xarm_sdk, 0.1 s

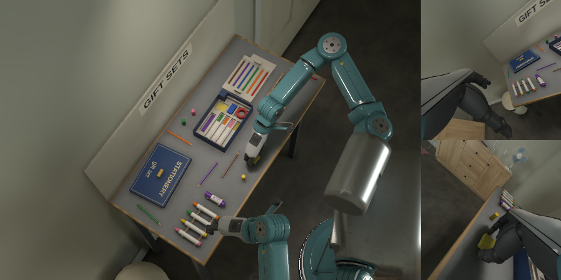R 478 -169 22, 0 1 -100, 42 91 1, 28, tips 15 17 124, 15 76 125, 6 43 74. L 471 188 325, 0 0 -100, -100 0 0, 96, tips 15 12 123, 21 -106 124, 4 -106 125. Base. Camera 350 541 1799, 15 -38 -91, -97 -23 -7
right.set_servo_cartesian([478.4, -168.8, 21.6, 179.7, -0.4, 155.3])
right.set_gripper_position(244)
right.move_thumb(14.6, 17.3, 124.1)
right.move_index(15.1, 76.5, 125.4)
right.move_middle(6.4, 43.2, 74.4)
left.set_servo_cartesian([471.0, 188.2, 325.4, 180.0, 0.0, -90.0])
left.set_gripper_position(850)
left.move_thumb(15.2, 12.0, 123.1)
left.move_index(21.2, -105.7, 124.2)
left.move_middle(4.1, -106.2, 125.3)
base.move(0.0, 0.0, 0.0)

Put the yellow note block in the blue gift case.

right.set_servo_cartesian([478.5, -168.8, 16.6, 179.6, -0.4, 155.2])
right.move_thumb(14.7, 17.7, 124.1)
right.move_index(14.8, 75.9, 125.4)
right.move_middle(6.4, 43.3, 73.9)
left.set_servo_cartesian([470.9, 188.2, 325.4, 180.0, 0.0, -90.0])
base.move(-0.1, 0.0, 0.0)
